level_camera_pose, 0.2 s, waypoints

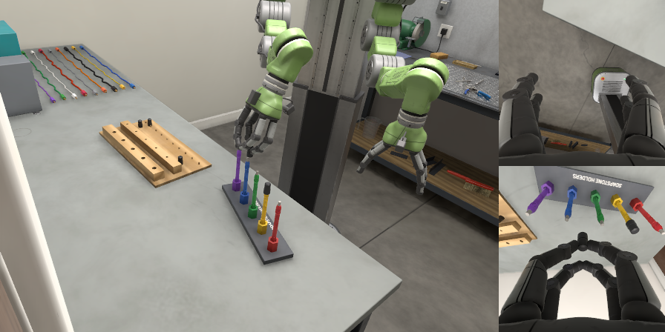R 26 447 786, -36 91 -22, 54 1 -84, 8, tips 19 -10 146, 18 14 146, -18 6 145, -18 -4 146. L 401 491 762, 0 100 0, -86 0 51, 126, tips 18 74 147, 18 -74 147, -18 -74 147, -18 74 147. Base. Camera 670, 4 54 84, 100 -8 0
R507612447464591478554501416008t500500500i500500500m500500500r500500500 L600623440500600500414500551126t500500500i500500500m500500500r500500500 B500500500

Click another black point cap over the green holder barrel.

R511612441464591478553500415000t500516492i500477489m500478488r500523487
